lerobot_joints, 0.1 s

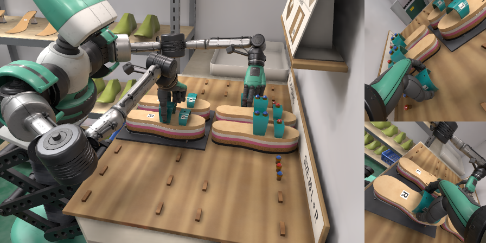R joints 108 43 -72 117 105 -69 -14, 438 2 98, 0 0 -100, 2 100 0, 56, tips 16 10 124, 24 81 125, 6 81 125, -10 43 56, -22 42 51. L joints 108 31 -76 38 115 -92 -81, 683 235 41, -1 1 -100, 0 100 1, 57, tips 15 -11 124, 24 -82 126, 7 -83 125, -10 -41 57, -22 -41 52. Torso joints 93. Base. Camera 666 -846 581, -18 84 -51, 98 21 0
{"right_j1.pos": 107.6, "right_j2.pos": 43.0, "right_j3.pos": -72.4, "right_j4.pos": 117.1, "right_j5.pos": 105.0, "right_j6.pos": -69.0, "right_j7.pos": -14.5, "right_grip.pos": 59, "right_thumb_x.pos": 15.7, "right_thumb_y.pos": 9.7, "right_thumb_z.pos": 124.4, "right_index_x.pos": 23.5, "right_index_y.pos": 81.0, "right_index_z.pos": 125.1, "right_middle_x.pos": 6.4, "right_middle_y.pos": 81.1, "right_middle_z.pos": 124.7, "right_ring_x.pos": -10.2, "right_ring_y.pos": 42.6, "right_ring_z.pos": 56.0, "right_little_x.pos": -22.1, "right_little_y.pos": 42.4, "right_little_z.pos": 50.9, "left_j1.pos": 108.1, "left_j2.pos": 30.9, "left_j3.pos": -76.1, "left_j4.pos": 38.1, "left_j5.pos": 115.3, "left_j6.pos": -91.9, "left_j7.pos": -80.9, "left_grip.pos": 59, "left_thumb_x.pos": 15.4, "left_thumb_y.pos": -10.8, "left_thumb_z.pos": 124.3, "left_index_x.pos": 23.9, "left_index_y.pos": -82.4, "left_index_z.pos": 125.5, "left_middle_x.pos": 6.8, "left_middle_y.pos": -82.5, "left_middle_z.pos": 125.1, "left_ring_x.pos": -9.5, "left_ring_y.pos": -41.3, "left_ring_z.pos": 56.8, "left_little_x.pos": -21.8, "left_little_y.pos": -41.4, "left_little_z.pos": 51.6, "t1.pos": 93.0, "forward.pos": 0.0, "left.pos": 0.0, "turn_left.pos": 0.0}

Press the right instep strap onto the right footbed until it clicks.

{"right_j1.pos": 106.8, "right_j2.pos": 43.1, "right_j3.pos": -73.3, "right_j4.pos": 117.3, "right_j5.pos": 104.2, "right_j6.pos": -68.6, "right_j7.pos": -14.9, "right_grip.pos": 43, "right_thumb_x.pos": 18.1, "right_thumb_y.pos": 41.6, "right_thumb_z.pos": 118.6, "right_index_x.pos": 22.8, "right_index_y.pos": 66.0, "right_index_z.pos": 123.5, "right_middle_x.pos": 6.2, "right_middle_y.pos": 67.5, "right_middle_z.pos": 122.4, "right_ring_x.pos": -10.6, "right_ring_y.pos": 42.1, "right_ring_z.pos": 56.5, "right_little_x.pos": -21.6, "right_little_y.pos": 41.9, "right_little_z.pos": 51.2, "left_j1.pos": 108.4, "left_j2.pos": 30.4, "left_j3.pos": -76.1, "left_j4.pos": 37.1, "left_j5.pos": 115.2, "left_j6.pos": -92.2, "left_j7.pos": -81.2, "left_grip.pos": 43, "left_thumb_x.pos": 17.3, "left_thumb_y.pos": -40.0, "left_thumb_z.pos": 118.6, "left_index_x.pos": 22.6, "left_index_y.pos": -67.1, "left_index_z.pos": 123.6, "left_middle_x.pos": 6.3, "left_middle_y.pos": -67.1, "left_middle_z.pos": 121.4, "left_ring_x.pos": -10.1, "left_ring_y.pos": -41.8, "left_ring_z.pos": 56.2, "left_little_x.pos": -21.6, "left_little_y.pos": -41.8, "left_little_z.pos": 51.1, "t1.pos": 91.8, "forward.pos": 0.0, "left.pos": 0.0, "turn_left.pos": 0.0}
